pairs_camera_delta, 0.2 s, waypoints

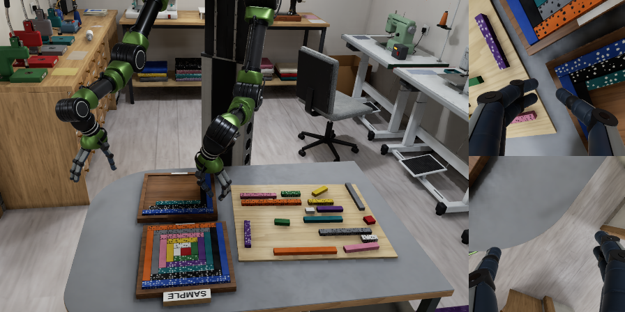R -476 52 1277, -11 93 34, -61 21 -76, 126, tips 0 -75 146, 12 74 147, -12 74 147. L -59 123 1218, 18 88 43, -89 -5 46, 24, tips 0 21 145, 12 -20 147, -12 -20 147. Base. Camera 828, 4 -85 -52

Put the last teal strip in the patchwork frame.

R: position x=+0 y=+0 z=+0 | L: position x=+88 y=+7 z=-3 rotation rx=+2.0 ry=-27.3 rz=-12.8 thumb thumb_x=+0 thumb_y=+0 thumb_z=+0 index index_x=+0 index_y=+0 index_z=+0 middle middle_x=+0 middle_y=+0 middle_z=+0 | base forward=+0 left=+0 turn_left=+0.0
